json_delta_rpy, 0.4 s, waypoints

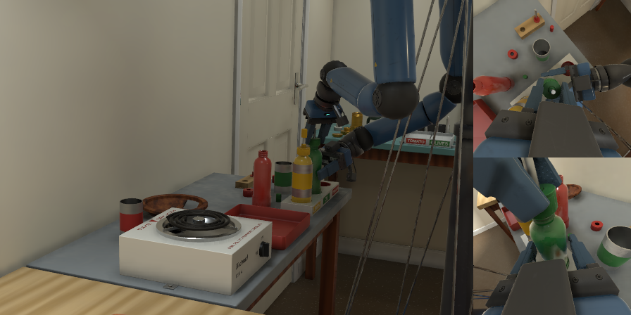R 349 21 91, 25 90 -35, 96 -27 1, 68. L 349 17 189, 41 -30 -86, -58 -81 0, 35. Base. Camera -582 1660 521, 58 -79 -21, -80 -60 2

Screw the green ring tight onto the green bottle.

{"right": {"position": {"x": 0.2, "y": 0.0, "z": 0.1}, "grip": 0.46}, "left": {"position": {"x": -0.1, "y": 0.1, "z": -1.2}, "grip": 0.52}}
